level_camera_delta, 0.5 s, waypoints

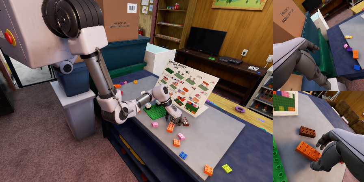R 260 598 606, 0 100 0, 90 0 -45, 49, tips 15 14 125, 23 78 125, 5 79 125, -11 40 66, -27 38 59. L -332 290 1068, 0 100 0, -56 0 -83, 96, tips 15 12 123, 26 -105 124, 5 -106 125, -16 -106 122, -40 -102 103. Base. Camera 642, 3 53 84, 100 -5 0

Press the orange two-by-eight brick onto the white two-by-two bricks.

R501512500501500499485t500508500i500492500m500491500r500500500l500500500
